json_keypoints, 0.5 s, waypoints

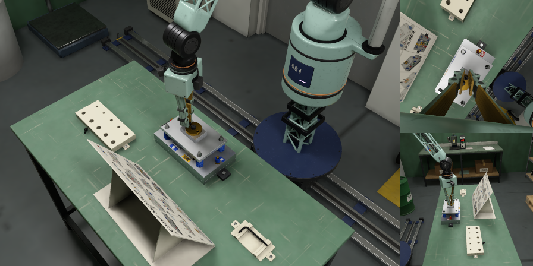R 766 -34 152, 0 0 -100, -92 -40 0, 12. Base. Camera 1390 741 1198, -44 -50 -75, -74 67 -1
{"arm": {"points": [765.3, -34.1, 271.9, 780.2, -28.0, 151.9, 751.1, -40.6, 151.8]}, "base": [0.0, 0.0, 0.000]}

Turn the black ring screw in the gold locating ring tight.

{"arm": {"points": [756.0, -33.9, 272.9, 765.4, -37.8, 152.9, 747.2, -29.6, 152.9]}, "base": [0.0, -1.0, 0.000]}
